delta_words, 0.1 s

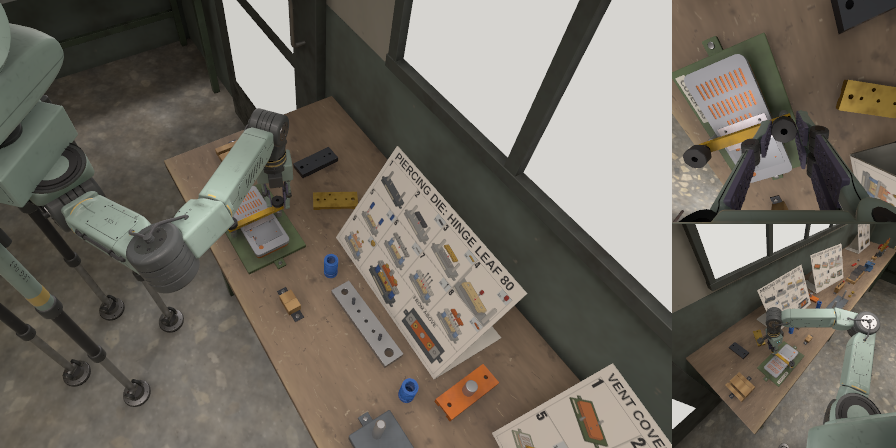R -122 993 763, 0 100 0, 98 0 19, 30. Base. Camera 1892, 2 82 57, 100 -3 0

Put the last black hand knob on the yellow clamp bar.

R right 1 down 2 cw 30 close 9 B500500500
